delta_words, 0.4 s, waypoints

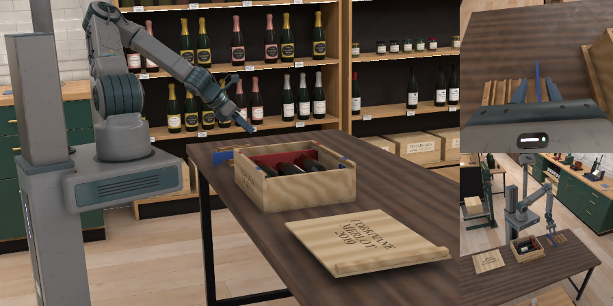R 40 371 1766, 66 73 18, 25 0 -97, 38. Base. Camera 1306, -1 25 97, 100 5 0

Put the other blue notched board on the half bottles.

R right 5 down 18 away 1 ccw 1 tipleft 1 B500500500
